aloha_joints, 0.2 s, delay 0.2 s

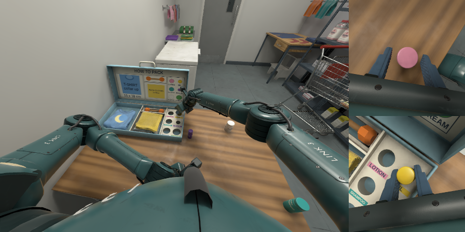R joints 76 -1 -99 39 -89 42 -8, 650 54 56, 36 38 -86, 74 -67 1, 27. L joints 61 25 -106 134 -152 67 49, 242 -40 59, 20 -49 -85, -93 -37 0, 53. Torso joints 423. Base. Head 8 45. Camera 109 11 553, 70 10 -71, 14 -99 0
[1.071, 0.443, -1.853, 2.330, -2.649, 1.168, 0.863, 0.48, 1.325, -0.026, -1.733, 0.681, -1.545, 0.741, -0.145, 0.25, 0.423, 0.000, 0.000, 0.000, 0.140, 0.785]

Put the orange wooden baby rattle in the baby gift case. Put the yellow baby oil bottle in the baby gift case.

[1.075, 0.440, -1.847, 2.336, -2.642, 1.175, 0.864, 0.48, 1.327, -0.024, -1.736, 0.688, -1.549, 0.742, -0.135, 0.21, 0.423, 0.000, 0.000, 0.000, 0.142, 0.785]
